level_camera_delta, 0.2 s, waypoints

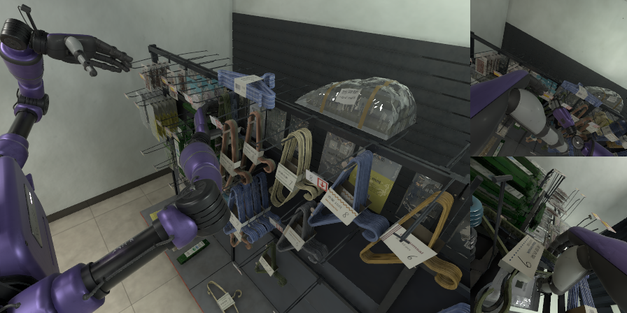R -52 615 1232, 74 -3 67, -66 -18 73, 91, tips 27 31 218, 37 151 219, 7 146 219, -22 146 213, -48 142 191. L -518 305 1101, 81 48 -33, -36 -2 -93, 168, tips 26 19 216, 37 -182 218, 7 -183 219, -22 -184 213, -49 -181 180. Camera 2247, 0 57 82, 100 0 0

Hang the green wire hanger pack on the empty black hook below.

R500500500500500500489t500510499i500493500m500496499r500499500l500504500 L500500500500500500500
